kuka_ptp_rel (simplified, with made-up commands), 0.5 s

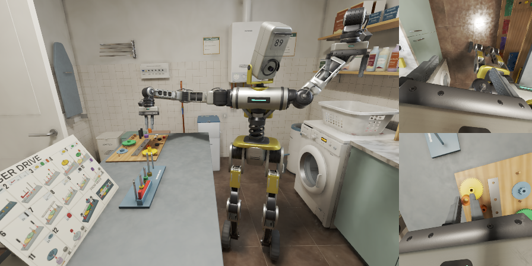R joints 97 116 -85 93 -82 89 -39, 248 -613 184, 28 8 -96, 28 -96 0, 19. L joints 24 141 12 103 149 -110 19, 229 332 466, 0 0 -100, 0 -100 0, 110. Torso joints 463. Base. Camera 1208 17 507, -90 -30 -32, -30 95 -3

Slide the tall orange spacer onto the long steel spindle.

R: PTP_REL {A1 -4.05, A2 -15.95, A3 1.28, A4 -0.15, A5 -1.76, A6 -4.63, A7 15.40}
R: GRIP(0.2)
